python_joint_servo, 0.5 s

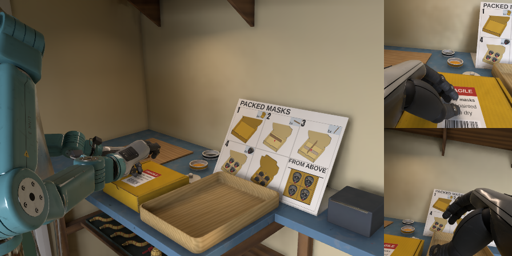R joints -29 41 -22 129 110 25 -54, 350 -183 192, 61 50 -62, 79 -26 56, 50, tips 15 14 124, 23 79 125, 7 79 125. L joints 5 9 -40 93 -25 -36 95, 452 8 73, 33 -63 -70, -91 -40 -7, 10, tips 15 -36 125, 24 -57 126, 7 -65 128. Torso joints 408. Base. Camera -196 -977 571, 65 70 -29, 73 -69 -3
right.servo_j([-0.514, 0.711, -0.377, 2.245, 1.928, 0.433, -0.946])
right.gripper.move(0.050)
right.move_thumb(0.015, 0.014, 0.124)
right.move_index(0.023, 0.079, 0.125)
right.move_middle(0.007, 0.079, 0.125)
left.servo_j([0.086, 0.165, -0.690, 1.628, -0.428, -0.628, 1.663])
left.gripper.move(0.010)
left.move_thumb(0.015, -0.036, 0.125)
left.move_index(0.024, -0.057, 0.126)
left.move_middle(0.007, -0.065, 0.128)
torso.move(0.408)
base.move(0.000, 0.000, 0.000)

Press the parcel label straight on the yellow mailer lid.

right.servo_j([-0.514, 0.710, -0.377, 2.243, 1.925, 0.432, -0.945])
right.move_thumb(0.015, 0.015, 0.124)
left.servo_j([-0.028, 0.186, -0.699, 1.718, -0.508, -0.640, 1.696])
left.gripper.move(0.006)
left.move_index(0.024, -0.058, 0.126)
left.move_middle(0.005, -0.056, 0.125)
